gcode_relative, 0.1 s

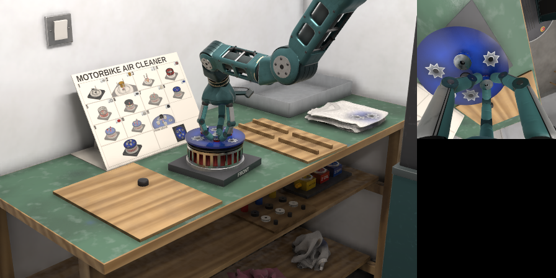R 542 -67 920, -6 12 -99, -47 88 13, 21, tips 0 -18 152, 15 9 152, -17 10 153. Base. Camera -536 1197 1541, 62 -70 -36, -75 -66 0

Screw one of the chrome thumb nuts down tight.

G91 G1 X0.0 Y0.0 Z0.0 A0.0 B-0.2 C-11.8 S3.6
M100 (thumb) 0.0 2.6 -1.3
M100 (index) -3.4 -2.2 -3.3
M100 (middle) 3.9 -1.5 -2.9
